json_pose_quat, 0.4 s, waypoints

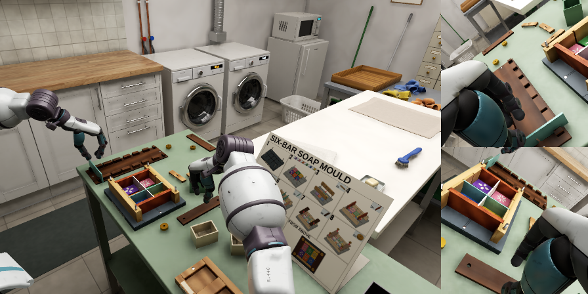R 721 -196 89, 0 0 -100, 28 96 0, 15, tips 22 33 153, 23 82 155, 8 54 93. L 647 277 97, 0 -2 -100, -94 35 -1, 14, tips 21 -41 153, 34 -75 154, 9 -75 155. Base. Camera 116 -647 728, 72 46 -52, 56 -83 4
{"right": {"position": [0.721, -0.196, 0.089], "rotation": [0.001, 0.141, 0.990, 0.002], "gripper": 0.015, "thumb": [0.022, 0.033, 0.153], "index": [0.023, 0.082, 0.155], "middle": [0.008, 0.054, 0.093]}, "left": {"position": [0.647, 0.277, 0.097], "rotation": [0.005, 0.569, -0.822, 0.006], "gripper": 0.014, "thumb": [0.021, -0.041, 0.153], "index": [0.034, -0.075, 0.154], "middle": [0.009, -0.075, 0.155]}, "base": [0.000, 0.000, 0.000]}

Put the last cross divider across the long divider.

{"right": {"position": [0.721, -0.190, 0.083], "rotation": [0.000, 0.134, 0.991, 0.001], "thumb": [0.021, 0.033, 0.153], "middle": [0.008, 0.055, 0.093]}, "left": {"position": [0.647, 0.296, 0.096], "rotation": [0.000, 0.611, -0.792, 0.002], "thumb": [0.021, -0.040, 0.153], "index": [0.034, -0.075, 0.155]}}
